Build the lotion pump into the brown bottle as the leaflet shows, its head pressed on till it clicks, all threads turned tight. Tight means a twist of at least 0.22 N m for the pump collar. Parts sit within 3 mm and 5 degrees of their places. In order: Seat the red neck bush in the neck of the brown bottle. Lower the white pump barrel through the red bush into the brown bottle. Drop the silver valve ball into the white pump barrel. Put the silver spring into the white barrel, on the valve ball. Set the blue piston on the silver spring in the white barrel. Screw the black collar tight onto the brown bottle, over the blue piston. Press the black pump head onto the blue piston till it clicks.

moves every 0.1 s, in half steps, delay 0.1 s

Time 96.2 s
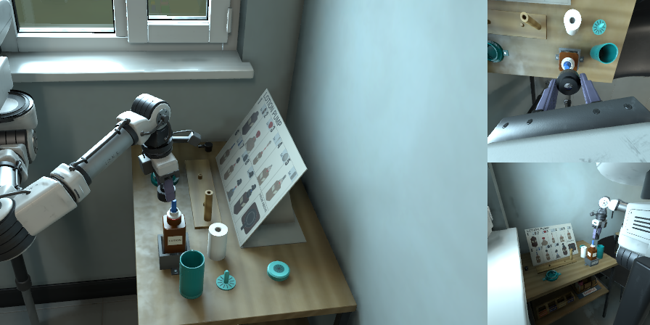C536 R472705489513599507548500412042e408674419

R511506507500488500500
R514508507500484500500
R514510507500486500500
R512510505500488500500
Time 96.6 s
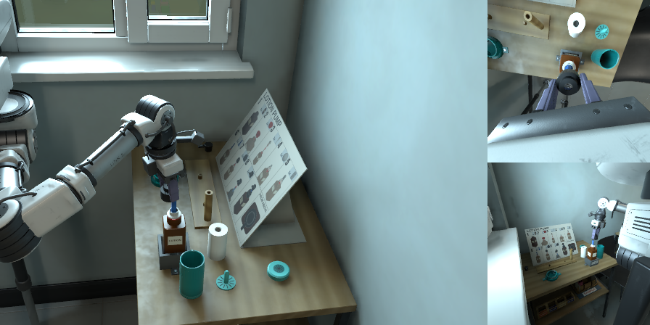C536 R474706490512599508556500417042e411676419

R509508505500490500500
R505508503500494500500
R501508502
R500508500
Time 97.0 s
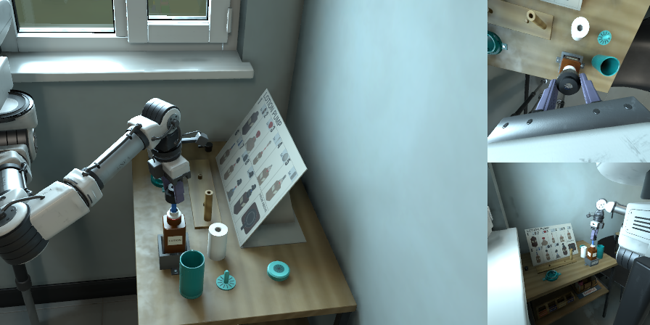C536 R476708491511599509562500421042e413678420

R500516500
R500524500
R500528500e496508498
R500528500
